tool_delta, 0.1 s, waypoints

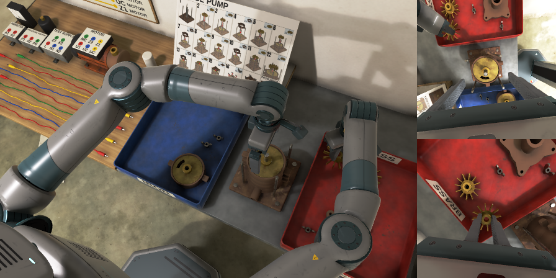R 287 1075 426, 0 100 -1, -94 -1 -33, 27. L 49 917 390, -1 100 -1, -44 -1 -90, 128. Base. Camera 1980, -11 90 42, 99 12 0

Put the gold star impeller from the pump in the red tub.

R500500520501499500490 L504498506501501500500 B500500500
